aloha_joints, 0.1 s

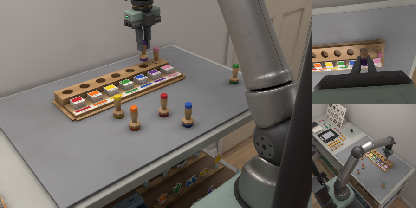R joints 7 28 0 79 0 73 -7, 601 -70 976, 0 0 -100, 0 -100 0, 17. Torso joints 401. Camera -229 556 1371, 67 -54 -51, -64 -77 -1
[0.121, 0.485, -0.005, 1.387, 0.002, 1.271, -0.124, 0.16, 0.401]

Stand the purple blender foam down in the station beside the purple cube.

[0.118, 0.493, -0.004, 1.407, 0.004, 1.241, -0.121, 0.08, 0.401]
